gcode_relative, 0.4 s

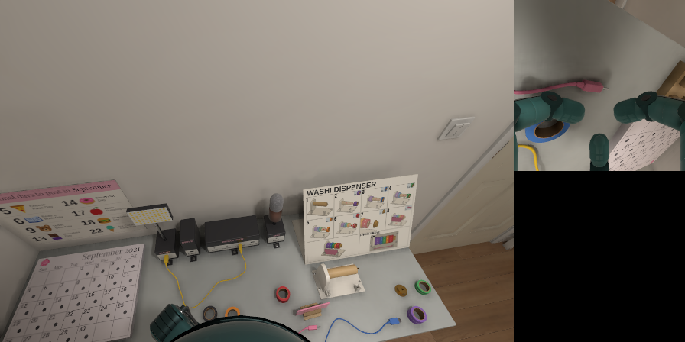R 269 213 51, 7 52 -85, 11 84 53, 31, tips 0 -24 137, 20 12 137, -20 12 137. Base. Camera 108 -14 913, 67 -12 -74, -18 -98 0

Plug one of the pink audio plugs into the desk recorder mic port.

G91 G1 X-1.9 Y2.3 Z-6.2 A-0.1 B-0.3 C2.2 S30.2
M100 (thumb) 0.0 1.6 3.1
